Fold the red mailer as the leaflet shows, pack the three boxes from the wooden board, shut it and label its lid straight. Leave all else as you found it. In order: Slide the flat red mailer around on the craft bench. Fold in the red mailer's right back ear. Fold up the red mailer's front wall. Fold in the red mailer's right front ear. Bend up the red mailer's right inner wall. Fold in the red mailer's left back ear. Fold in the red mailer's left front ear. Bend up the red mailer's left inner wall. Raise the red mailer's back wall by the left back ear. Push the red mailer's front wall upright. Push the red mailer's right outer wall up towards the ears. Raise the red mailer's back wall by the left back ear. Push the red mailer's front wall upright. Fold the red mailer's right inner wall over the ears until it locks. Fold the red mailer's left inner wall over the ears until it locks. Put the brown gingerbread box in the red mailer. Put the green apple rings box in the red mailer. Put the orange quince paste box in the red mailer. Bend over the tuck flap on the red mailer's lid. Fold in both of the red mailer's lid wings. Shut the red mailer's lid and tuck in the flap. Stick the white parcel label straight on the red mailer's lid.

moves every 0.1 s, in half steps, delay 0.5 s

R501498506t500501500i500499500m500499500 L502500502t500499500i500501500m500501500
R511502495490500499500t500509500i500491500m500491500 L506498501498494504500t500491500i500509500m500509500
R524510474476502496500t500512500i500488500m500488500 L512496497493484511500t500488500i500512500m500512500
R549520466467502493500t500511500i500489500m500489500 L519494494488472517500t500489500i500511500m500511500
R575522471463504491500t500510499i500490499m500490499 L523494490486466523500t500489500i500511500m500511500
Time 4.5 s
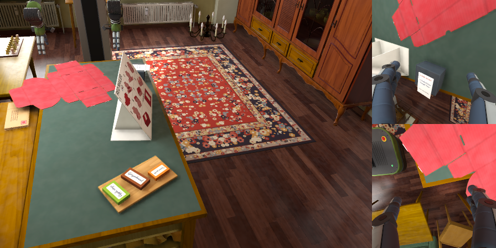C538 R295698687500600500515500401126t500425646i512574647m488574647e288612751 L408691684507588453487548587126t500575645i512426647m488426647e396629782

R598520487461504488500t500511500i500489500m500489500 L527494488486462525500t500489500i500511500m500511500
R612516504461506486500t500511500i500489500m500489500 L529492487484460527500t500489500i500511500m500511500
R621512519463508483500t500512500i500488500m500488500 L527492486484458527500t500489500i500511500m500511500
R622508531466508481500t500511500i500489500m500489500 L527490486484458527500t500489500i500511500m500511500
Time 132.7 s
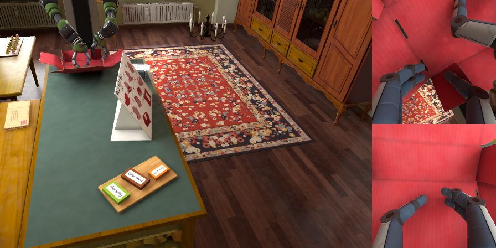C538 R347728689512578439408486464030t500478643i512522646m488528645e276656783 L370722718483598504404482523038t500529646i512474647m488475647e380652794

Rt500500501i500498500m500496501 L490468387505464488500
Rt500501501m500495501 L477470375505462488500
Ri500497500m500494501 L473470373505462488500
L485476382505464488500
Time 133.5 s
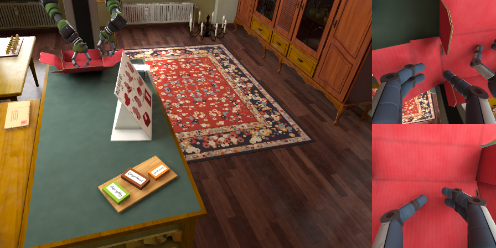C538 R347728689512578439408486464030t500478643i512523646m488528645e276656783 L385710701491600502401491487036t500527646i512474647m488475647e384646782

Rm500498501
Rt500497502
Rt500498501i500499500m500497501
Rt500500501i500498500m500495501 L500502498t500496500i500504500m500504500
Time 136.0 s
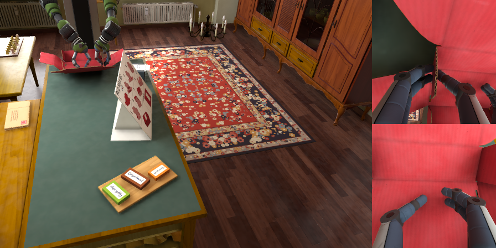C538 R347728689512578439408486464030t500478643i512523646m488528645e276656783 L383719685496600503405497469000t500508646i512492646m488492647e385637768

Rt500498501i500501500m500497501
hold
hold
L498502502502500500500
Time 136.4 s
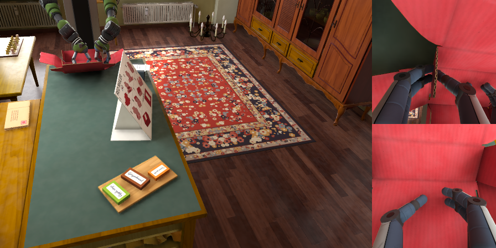C538 R347728689512578439408487464030t500478643i512523646m488528645e276656783 L383719686495600506406497466000t500508645i512493646m488492647e385637769

Rt500499501i500499500m500496501 Lm500509496
Rt500500501i500498500m500495501 Lt500489495i500507498m500512495
Lt500480489i500514494m500519490
L498502502500500500500t500471481i500521489m500526485
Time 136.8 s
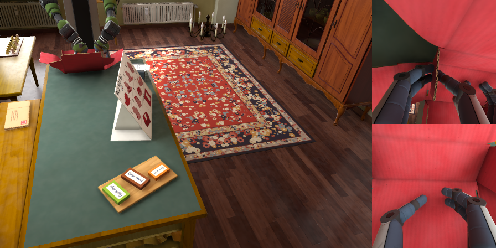C538 R347728689512578439408486464031t500478643i512524646m488528645e276656783 L382719688494599508408498461000t500508645i512493646m488492647e385639770

Rm500496501 L495504508490496497500i500521489
Rt500498501i500501500 L491506513479494492500i500521489m500526485
Ri500502500m500497501 L488510521465490489500
Rt500497502 L486512525457488488500
L486516527453488488500
Rt500498501 L485520529451488487500
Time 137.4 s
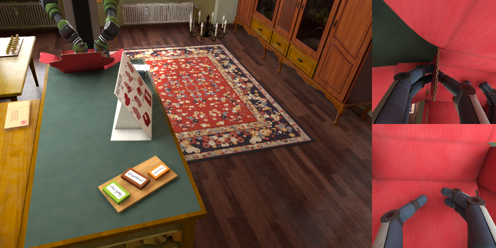C538 R347728689512578439408486464030t500478643i512522646m488528645e276656783 L382719688494599508408498461000t500507644i512494645m488492647e385639770

Rm500496501 L486522527451490487500
Rt500498501m500497501 L487526527451490489500
L488528525451492489500
Rt500499501i500499500m500496501 L490530525451494487500
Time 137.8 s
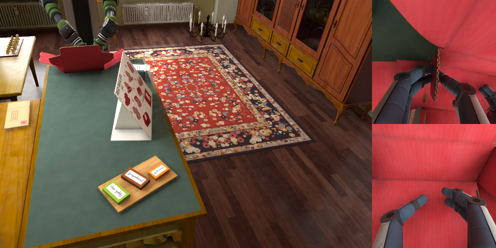C538 R347728689512578439408486464030t500478643i512524646m488528645e276656783 L380719690501599487410495457000t500507644i512494645m488493647e380649788

L490530523453498488500
L492530521459500488500
L495526514473500491500
Rt500498501m500497501 L497520508
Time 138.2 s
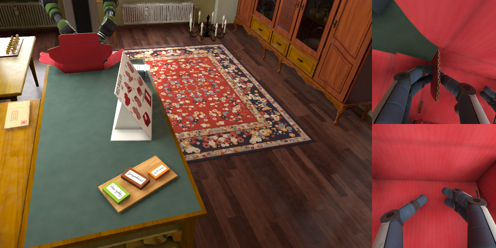C538 R347728689512578439408486464031t500478643i512524646m488528645e276656783 L379720693508593464412490454000t500507644i512494645m488493646e377654802

Ri500501500 Lt500472482i500520491m500526484
hold
hold
hold
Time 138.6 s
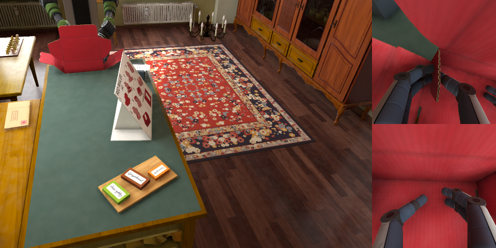C538 R347728689512578439408486464030t500478643i512523646m488528645e276656783 L378723696515580442412485456000t500507644i512494645m488493647e374657817

R496506504502500500500t500496501i500502500m500499501 L498516502500508498500
R495484506500500500500t500490503i500508501m500504502 L498518502498516496500
R491460511t500483502i500514500m500511501 L498518502498516496500
R488440521498498500500t500481502i500515501m500513501 Li500522488m500524487
R479436536494488499500t500487500i500511500m500510500
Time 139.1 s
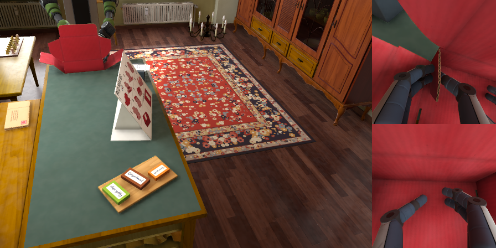C538 R347728689512578439408486464031t500478643i512524646m488528645e276656783 L378723697517577438411484456000t500507644i512494645m488493646e374657820

R471448558490476499500t500494500
R471456576484464501500
R482460591482458500500
R493458600480456500500
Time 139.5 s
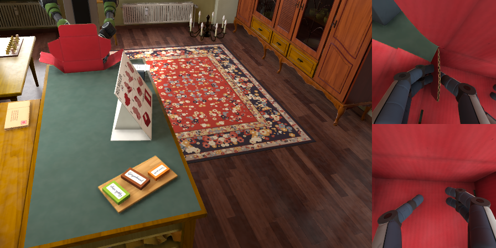C538 R346724691512578439408486464054t500464646i512535647m488536647e274657786 L378723696515575436408486463000t500507644i512494645m488493646e374657820

R501456604480454500500
R502456607480454500500
R502456605480454500500
R501464604480454500500
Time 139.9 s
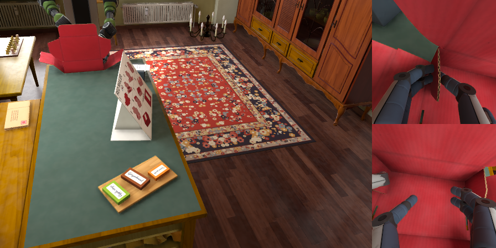C538 R342716699520575437413484453065t500458646i512541647m488541647e268657794 L378723697514575436408486463000t500507644i512494645m488493646e374657820

R499476600482458500500
R496516586488470499500
R496558566
R499584528
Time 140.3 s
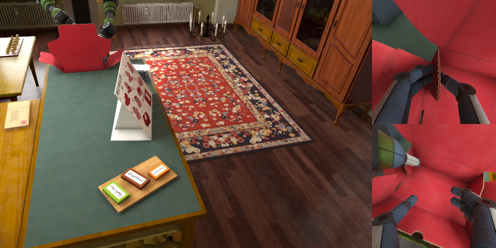C538 R343708717537567436429476434066t500458646i512541647m488541647e257656809 L378723696514575436408486463000t500507644i512494645m488493646e374657820

R504584496
R508558483
hold
R503512492
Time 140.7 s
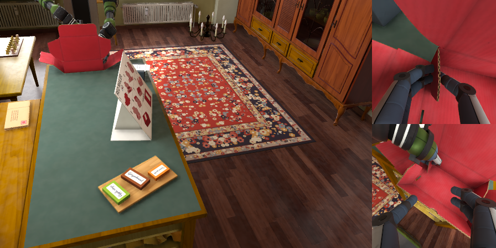C538 R343708732549562439442471424066t500458646i512541647m488541647e249654816 L378723697514575436408486463000t500507644i512494645m488493646e374657820

hold
hold
hold
hold
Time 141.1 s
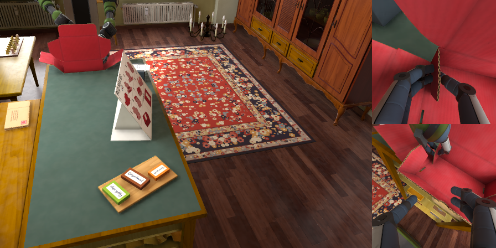C538 R344719731550561439442471424066t500458646i512541647m488541647e251654814 L378723696514575436408486463000t500507644i512494645m488493646e374657820

hold
R500502496
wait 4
R508498483500502500500
R515494467500504500500
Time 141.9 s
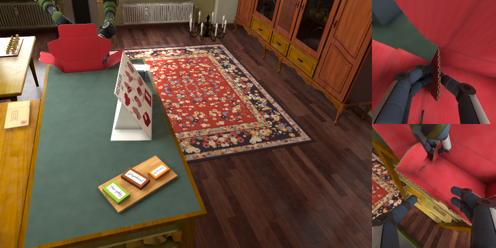C538 R344719731550562439442471424066t500458646i512541647m488541647e252655813 L378723696514575436408486463000t500507644i512494645m488493646e374657820

R518486459
R518480461
R513478467
R513476469
R513478467
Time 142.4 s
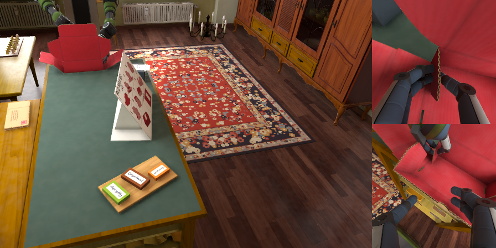C538 R344719729549562439442471424066t500458646i512541647m488541647e253655812 L378723697514575436408486463000t500507644i512494645m488493646e374657820

R515482465
R515484463
R515488465
R511492473
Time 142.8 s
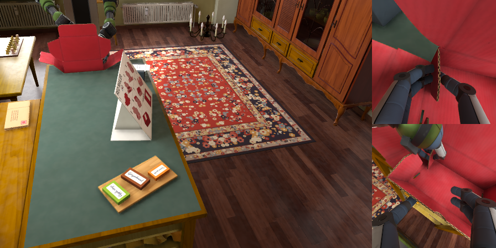C538 R347716723549562438441471425066t500458646i512541647m488541647e256656809 L378723696514575436408486463000t500507644i512494645m488493646e374657820

hold
hold
Rt500501499
hold
